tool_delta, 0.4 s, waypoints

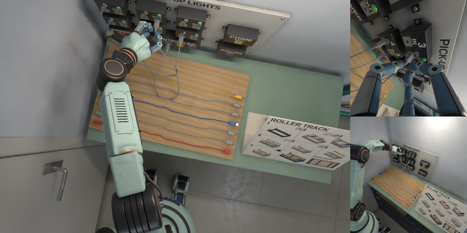R -62 819 345, 38 57 73, 74 -66 13, 15, tips 0 -19 146, 7 4 141, -17 10 146. Base. Camera 2015, 2 100 8, 100 -2 0

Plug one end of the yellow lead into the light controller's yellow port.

R436441391516549483510t500499500i511507505m500500501 B500500500
